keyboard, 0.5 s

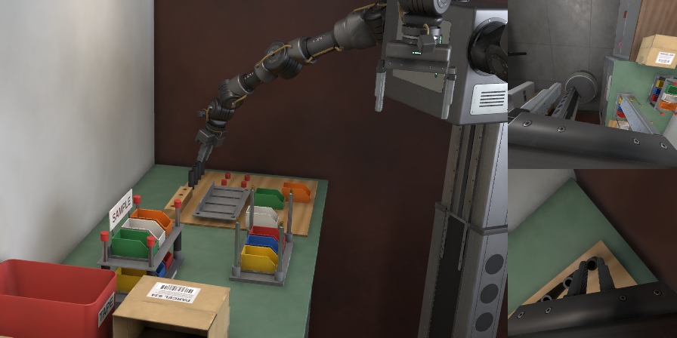R -150 766 2330, -30 93 22, 58 0 81, 19. L 307 293 1239, 0 100 0, -95 0 32, 110. Base. Camera 840, 1 33 95, 100 -4 0

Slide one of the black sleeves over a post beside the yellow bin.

R> d2 r67 s11 q1 x19
